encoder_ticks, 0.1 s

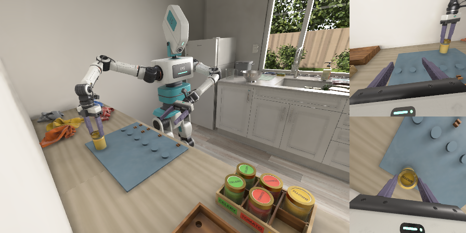R joints 53 129 -84 89 -66 68 -160, 101 -704 976, 1 0 -100, 90 45 0, 67. L joints 83 -13 -109 76 -37 -6 -53, 383 -379 1021, 8 -96 -27, -100 -8 2, 100. Torso joints 405. Base. Camera 1024 -911 1419, -67 61 -42, 69 72 -7
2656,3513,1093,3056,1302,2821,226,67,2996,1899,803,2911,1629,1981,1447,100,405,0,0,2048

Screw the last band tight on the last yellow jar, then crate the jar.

2624,3512,1093,3053,1325,2802,403,61,2996,1898,803,2910,1629,1982,1447,100,405,0,0,2048
